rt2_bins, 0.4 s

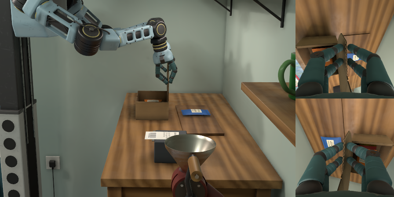R 591 -43 191, 25 15 -96, -97 -3 -25, 2, tips 19 -7 131, 19 11 131, -19 12 131, -19 -10 131. L 573 221 191, 27 -11 -96, 96 10 26, 7, tips 19 13 131, 19 -10 131, -19 -10 131, -19 11 131. Base. Camera 654 -1688 524, -9 97 -25, 100 9 0

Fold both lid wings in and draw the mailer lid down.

0 124 129 128 127 146 99 255 128 132 125 128 122 125 128 122 125 128 134 125 125 127 129 126 146 158 255 128 126 128 128 129 128 128 126 128 128 129 128 128 128 128
